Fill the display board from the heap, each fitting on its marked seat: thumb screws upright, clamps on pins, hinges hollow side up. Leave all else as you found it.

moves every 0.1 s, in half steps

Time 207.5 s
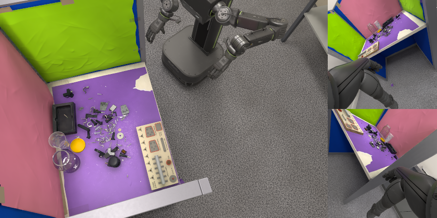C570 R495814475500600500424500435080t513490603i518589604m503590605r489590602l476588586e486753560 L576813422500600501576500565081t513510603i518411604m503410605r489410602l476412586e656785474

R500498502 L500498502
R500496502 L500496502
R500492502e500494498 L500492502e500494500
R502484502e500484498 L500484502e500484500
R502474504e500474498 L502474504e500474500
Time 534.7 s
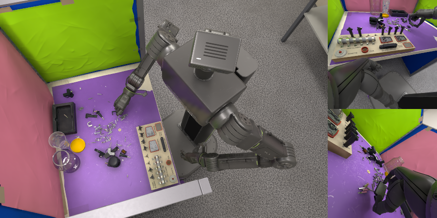C570 R449839369463589475464461415020t514516591i514562592m505537557r492535551l482534546e508771452 L541839321508572568588462530081t513510603i518411604m503410605r489410602l476412586e625765297

R639478448512464536500i501495499m500501498r499501498l500500499
R643478452529470528500
R644480459540472517500i501495498m500500498l500501499
R642482460550472506500
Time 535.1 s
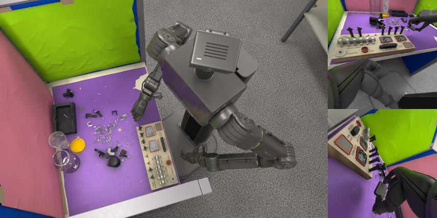C570 R471836362454586480484470406021t514516591i514562592m505537555r491535549l482535545e524769449 L541839321508572568588462530081t513510603i518411604m503410605r489410602l476412586e625765297

R638486460553468492500
R632490457555464480500
R614496455546456465500e467532486
R594502457536452452500
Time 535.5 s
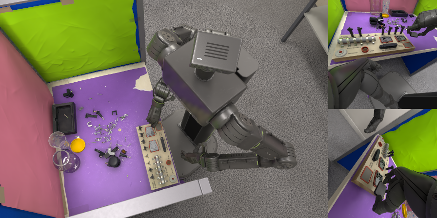C570 R491835355465593497502497400021t514516591i514562591m505537554r491536549l482535544e531769445 L541839321508572569588462530081t513510603i518411604m503410605r489410602l476412586e625765297

R565510463522452446500
R542516471512458449500
R520528482505470460500
R507534491503480474500
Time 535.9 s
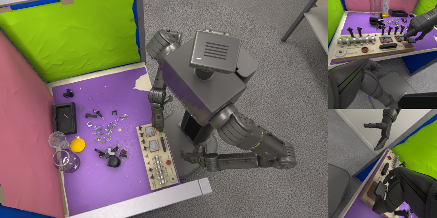C570 R499838351488599499522501403021t514516591i514562591m505537554r491536549l482535544e514777444 L541839321508572568588462530081t513510603i518411604m503410605r489410602l476412586e624764297

R500530496
R500518498501496492500
hold
hold
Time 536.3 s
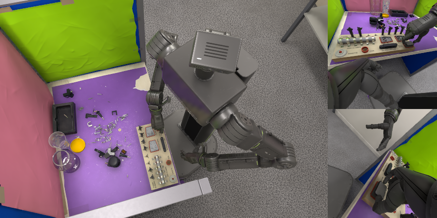C570 R499841350493600499525501403021t514516591i514562591m505537554r491536549l482535544e509779443 L541839321508572569588462530081t513510603i518411604m503410605r489410602l476412586e624764297

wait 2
R498502500
R498504500500498498500
R496506500
R496508502500496496500
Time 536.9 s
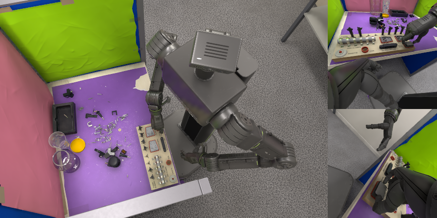C570 R499841350494600499526501403021t514516591i514562591m505537554r491536549l482535544e508779443 L541839321508572569588462530081t513510603i518411604m503410605r489410602l476412586e624764297

R496508500
R498510500
R498510500
hold
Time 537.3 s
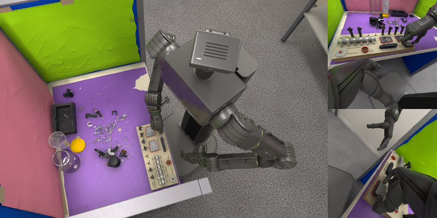C570 R499843350495600499527500404021t514516591i514562591m505537554r491536549l482535544e506780443 L541839321508572569588462530081t513510603i518411604m503410605r489410602l476412586e624764297

hold
hold
R500500500
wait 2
Rt500503499i500498499
Rt501500500i500499500
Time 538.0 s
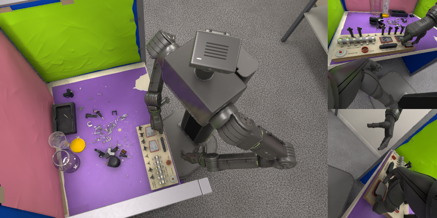C570 R499843350495600499527501404021t514516591i514562591m505537554r491536549l482535544e506780442 L541839321508572569588462530081t513510603i518411604m503410605r489410602l476412586e624764297

Rt500499500i500501500
Rt500498500i500502500
Rt499497500i500503500
Rt498494500i499506500m500499503r500500502l500499502
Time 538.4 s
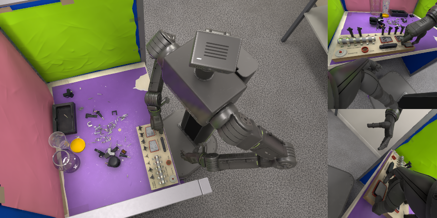C570 R499843350495600499527501404023t514514591i514563591m505537554r491536549l482535544e506780442 L541839321508572569588462530081t513510603i518411604m503410605r489410602l476412586e624764297

Rm500500505r500500503
Rt499497500m500499506r500499505
Rm500500505l501498503
Rr500499503
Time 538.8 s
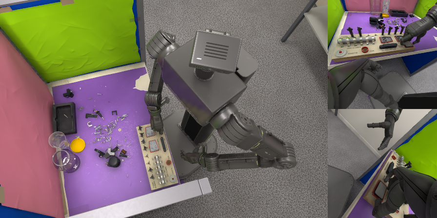C570 R499843350495600499527500404030t512510591i513568591m505536560r491535553l482534547e506780442 L541839321508572569588462530081t513510603i518411604m503410605r489410602l476412586e624764297

Rm500500502r500499502
Rl500500502
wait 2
R502488502
R508470503
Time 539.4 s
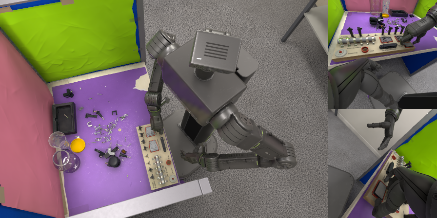C570 R499843350495600499527500404030t512510591i513568591m505536562r491534555l482533550e506780443 L541839321508572569588462530081t513510603i518411604m503410605r489410602l476412586e624764297

R509450491495498505500
R506440464488498515500
R496444431479496528500
R482456397467492540500
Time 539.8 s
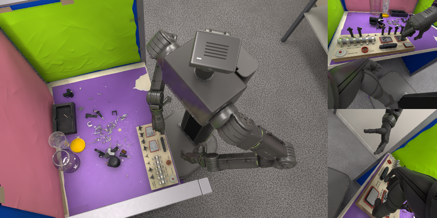C570 R500835346489599494528498404030t512510591i513568591m505536562r491534555l482533550e509780442 L541839321508572568588462530081t513510603i518411604m503410605r489410602l476412586e624764297

R464466377458486549500
R451474369451478557500
R434478375448466562500
R418482392448454564500
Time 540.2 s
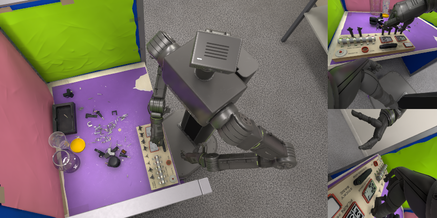C570 R493830326464589470540485409030t512510591i513568591m505536562r491534555l482533550e507786433 L541839321508572569588462530081t513510603i518411604m503410605r489410602l476412586e624764297

R403486414450442565500
R390490441454434563500
R383496468463428558500
R380500496474428551500
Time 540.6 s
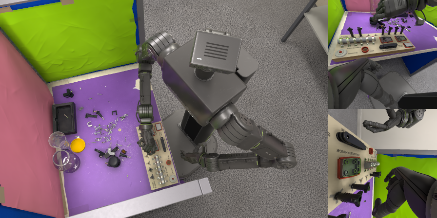C570 R478827313454562437572484432030t512510591i513568591m505536562r491534555l482533550e476785428 L541839321508572569588462530081t513510603i518411604m503410605r489410602l476412586e625764297

R379504518485432545500
R375506540493434539500
R373508555500436538500e323326431
R371508571508432537500e365332434
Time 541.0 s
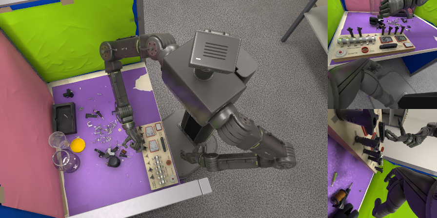C570 R462827315469547418593499464030t512510591i513568591m505536562r491534555l482533550e440763418 L541839321508572569588462530081t513510603i518411604m503410605r489410602l476412586e625764297

R369510589514428536500e401346436
R371510604524424535500e428364443
R374512616532424532500e452390460
R381512623539428531500e471420476
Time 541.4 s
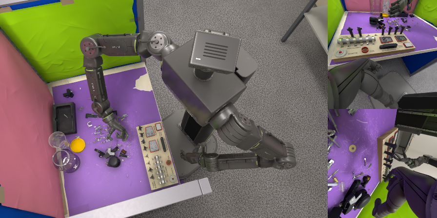C570 R445829328492549413598519502030t512510591i513568591m505536562r491534555l482533550e427742410 L541839321508572569588462530081t513510603i518411604m503410605r489410602l476412586e624764297

R390514630545434527500e483444490
R400516633547440526500e492464501
R408516634551446526500e497478508
R418518631552452524500e501490510
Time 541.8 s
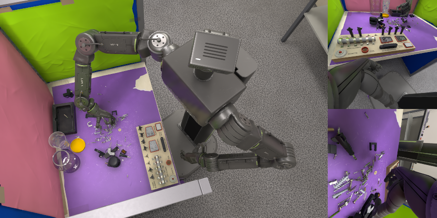C570 R430831348512567427588527540030t512510591i513568591m505536562r491534555l482533550e425736410 L541839321508572569588462530081t513510603i518411604m503410605r489410602l476412586e625765297

R429516623550460522500e503500512
R443514610546468518500e503504510
R455512593539476515500e501506506
R466510570531482512500e502502502
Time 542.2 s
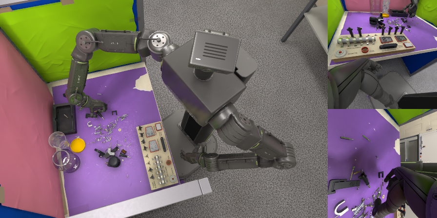C570 R420835366517584448575523562030t512510591i513568591m505536562r491534555l482533550e425736412 L541839321508572569588462530081t513510603i518411604m503410605r489410602l476412586e625765297

R479506544
R489502523
hold
hold
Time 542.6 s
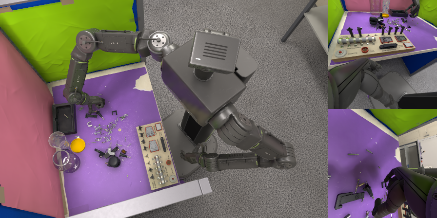C570 R417836372516588456571520567030t512510591i513568591m505536562r491534555l482533550e425736412 L541839321508572569588462530081t513510603i518411604m503410605r489410602l476412586e625765297

hold
hold
hold
hold
R504498500
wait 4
Rt501499502i500502503
Rt502495508i499508510
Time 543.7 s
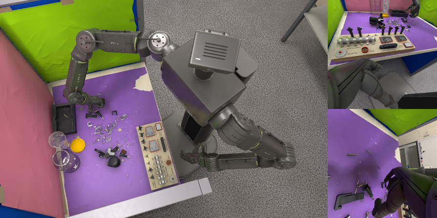C570 R417836372516588456571520567030t513510591i513569592m505536562r491534555l482533550e425736412 L541839321508572569588462530081t513510603i518411604m503410605r489410602l476412586e625765297

Rt501488512i499515512
Rt499483510i500516509
Rt501485505i501512503
Rt500491501
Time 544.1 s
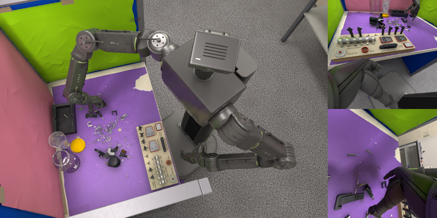C570 R417836372516588456571520567056t513493604i512588604m505536562r491534555l482533550e425736412 L541839321508572569588462530081t513510603i518411604m503410605r489410602l476412586e625765297

Rt500496500
hold
Rt499505501i500498501
Rt499511501i500493502
Rt499515501i500489502
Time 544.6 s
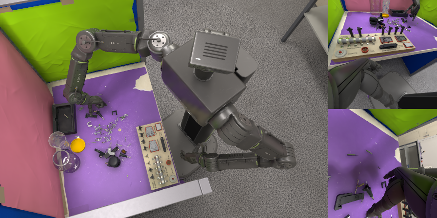C570 R417836372516588456571520567055t513494604i513587605m505536562r491534555l482533550e425736412 L541839321508572569588462530081t513510603i518411604m503410605r489410602l476412586e625765297

Rt500513500i500489501
Rt500511500i500489500
Rt500512500i500491500
Rt500514500i500490500
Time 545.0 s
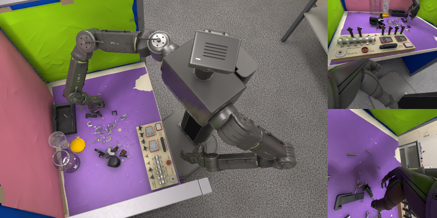C570 R417836372516588456571520567032t513510605i513573606m505536562r491534555l482533550e425736412 L541839321508572569588462530081t513510603i518411604m503410605r489410602l476412586e625765297

Rt500512500i500490500
Rt500509500i500490500
Rt500502500i500489500
Rt500503500i500494500
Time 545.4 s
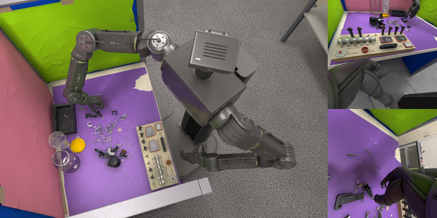C570 R417836372516588456571520567014t513522605i513561606m505536562r491534555l482533550e425736412 L541839321508572569588462530081t513510603i518411604m503410605r489410602l476412586e625765297

Rt500501499i500497499
Rt500508498i500493498m500500499r500500499l501500499
Rt500500499i500498500m500501500r501500500l501500500
Rt500503499i500494499m500500499r500500499l500500499
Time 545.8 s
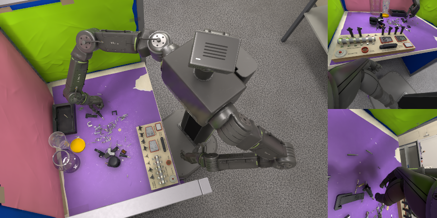C570 R417836372516588456571520567007t513526603i513554605m505536562r491534555l482533549e425736412 L541839321508572569588462530081t513510603i518411604m503410605r489410602l476412586e625765297

Rt501503500i501494499m500500497r500500498l500500498
Rt500498501i500501500m500500501r500500501l500500501
hold
Ri499505501m500500502l500500501
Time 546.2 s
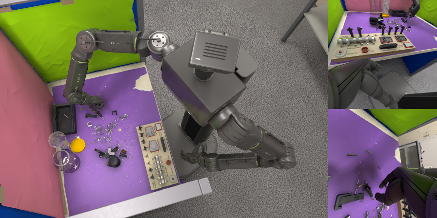C570 R417836372516588456571520567007t513525604i513553605m505536562r492534555l482532550e425736412 L541839321508572569588462530081t513510603i518411604m503410605r489410602l476412586e625765297

Rm500500501
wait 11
R507508493500498500500
R510520481
R513534473500496500500
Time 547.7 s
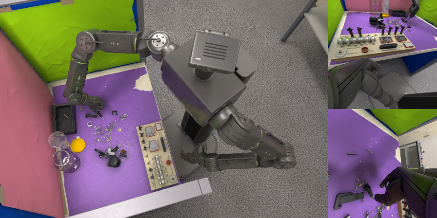C570 R418837371517588456571520568010t513523604i513555605m505536562r492534556l482533550e425737411 L541839321508572569588462530081t513510603i518411604m503410605r489410602l476412586e625765297

R513544473
R511544479
R507542489
R504528496
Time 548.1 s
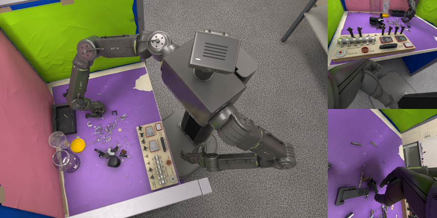C570 R419843367517588457570520568010t513523604i513555605m505536562r492534556l482532550e426742405 L541839321508572569588462530081t513510603i518411604m503410605r489410602l476412586e625765297

hold
R502506500
hold
hold
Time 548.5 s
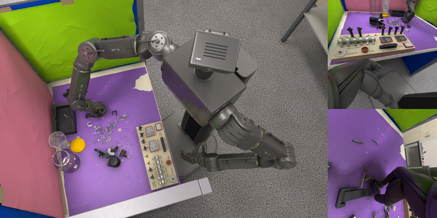C570 R420845367517588457570520568010t513523604i513555605m505536562r492534556l482532550e426743404 L541839321508572569588462530081t513510603i518411604m503410605r489410602l476412586e625765297

hold
R500500500t500505500i500497500
hold
Rt500505500i500496500
Rt500505500i501496500
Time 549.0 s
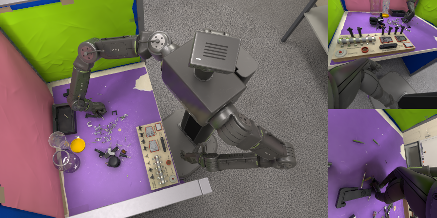C570 R420845367517588457570520568004t513528604i513552605m505536562r492534556l482532550e426743404 L541839321508572569588462530081t513510603i518411604m503410605r489410602l476412586e625765297

Rt500504500i501496500
Rt500504500i501496500
Rt500499500i500496500
Rt500503499i500497499r500500499
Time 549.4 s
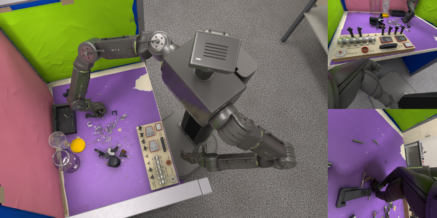C570 R420845367517588456570520568001t513529605i513549606m505536562r492534556l482532550e426743404 L541839321508572569588462530081t513510603i518411604m503410605r489410602l476412586e625765297

R500494500t501507498i501494498m500500497r500500498l501501498
R502488500t501509497i501496498r500500497
R502478500t501508498i501495499
R504470500t500505499i500497499m500500497r500500498l500500498
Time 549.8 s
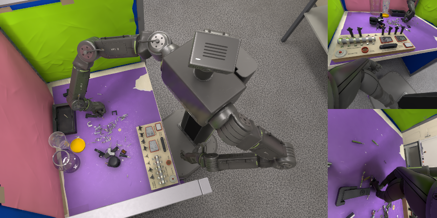C570 R419843367517588456570520568000t513532604i514549605m505537560r492534553l483533548e426742405 L541839321508572569588462530081t513510603i518411604m503410605r489410602l476412586e625765297

R502462500i500496499r500500498e499482526
R502460500
R500470502r500501499
hold
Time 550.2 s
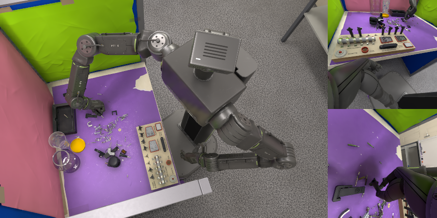C570 R419838367517588457570520568000t512531605i513549605m505537558r492534551l482533546e426739409 L541839321508572569588462530081t513510603i518411604m503410605r489410602l476412586e625765297

hold
R502496500
hold
hold
R516496488506510499500
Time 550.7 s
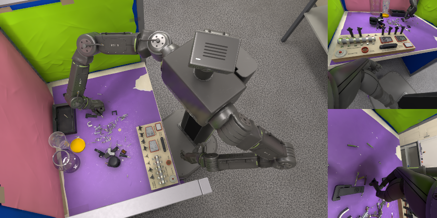C570 R419838367517588456570520568000t512531605i513549605m505537558r492534551l482533546e426739409 L541839321508572569588462530081t513510603i518411604m503410605r489410602l476412586e625765297

R529494473513524495500
R548492453523540493500
R562490439529554489500
R575488424536566486500
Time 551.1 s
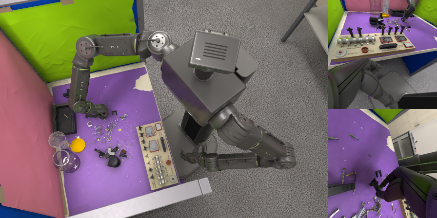C570 R426837360512593464584510554000t512531605i513549605m505537558r492534551l482533546e425739406 L541839321508572569588462530081t513510603i518411604m503410605r489410602l476412586e625765297

R587488414540576483500
R593486408545582481500
R596486407547584481500e499506443
R594486406549584480500t501505498i501494498e500504436
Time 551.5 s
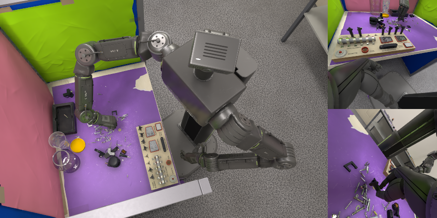C570 R440835347509598482599494515000t512531605i513549605m505537558r492534551l482533546e425740399 L541839321508572569588462530081t513510603i518411604m503410605r489410602l476412586e625765297

R594486404549584480500t501506498m500500499r500500499l500501499
R590488406551582476500i501493498
R587488408552578470500t501507498m500500498r499501498
R583488411555574464500l500500499
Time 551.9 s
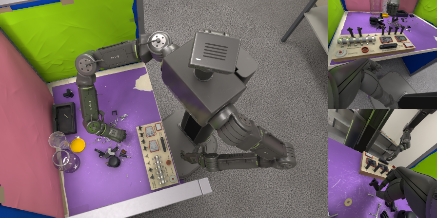C570 R453833333519598504594483469000t513531604i513548605m506537556r492535550l482534545e425741388 L541839321508572569588462530081t513510603i518411604m503410605r489410602l476412586e625765297

R581490413555570460500
R579492415557568456500
R576492416558566454500
R574494418558566452500
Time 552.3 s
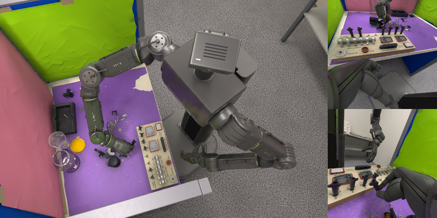C570 R466832320545587522571480433000t513532604i513549605m506537556r491535549l482534545e429747377 L541839321508572569588462530081t513510603i518411604m503410605r489410602l476412586e625765297

R574494418556566454500
R574496422554564454500
R571498426552562456500
R564502435547556459500
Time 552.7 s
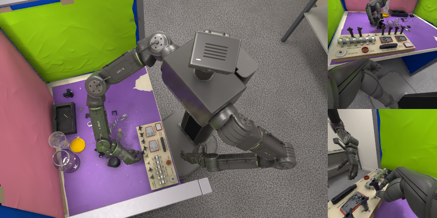C570 R478831308572565525540490409000t513532604i513549605m506537556r491535549l482534545e434753370 L541839321508572569588462530081t513510603i518411604m503410605r489410602l476412586e625765297

R555508446542550467500
R539518460531536475500
R525526475520524484500
R514524488t501506498i501494498
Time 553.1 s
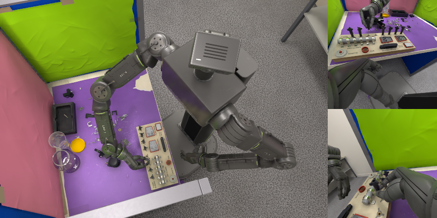C570 R485833302584551520522501402000t513532604i513549605m506537556r491535549l482534545e438759367 L541839321508572569588462530081t513510603i518411604m503410605r489410602l476412586e625765297

Rt501504499i501495499
Rm500500501r500500501l501500501
hold
Rt500505499
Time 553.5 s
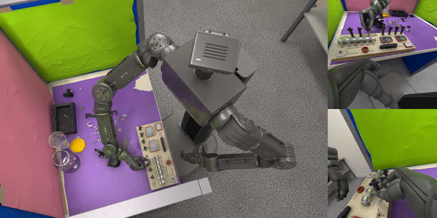C570 R485834301585550519520502402000t513531605i514548606m506537556r491535550l482534545e440761366 L541839321508572569588462530081t513510603i518411604m503410605r489410602l476412586e625765297

hold
hold
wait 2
R498500504
hold
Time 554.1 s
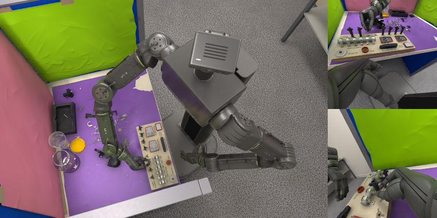C570 R485834301584550519520502402000t513531605i514548606m506537557r491535550l482534546e440761366 L541839321508572569588462530081t513510603i518411604m503410605r489410602l476412586e625765297

hold
hold
R502498502
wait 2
R500500502
R500502500498500504500
R500504500
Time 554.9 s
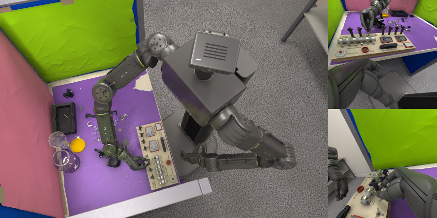C570 R485834301584551519520502402000t513531605i514548606m506537557r491535550l482534546e440761366 L541839321508572569588462530081t513510603i518411604m503410605r489410602l476412586e625765297

R500504500498500504500
R500506500
hold
R500506502
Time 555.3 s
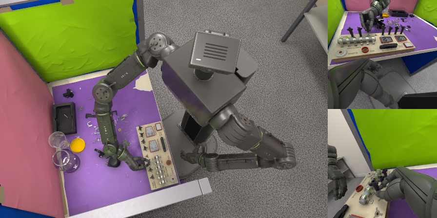C570 R485835301584552518520501402000t513531605i514548606m506537557r491535550l482534546e440761366 L541839321508572569588462530081t513510603i518411604m503410605r489410602l476412586e625765297

R500506502
R500508502
R502508502
R502510502
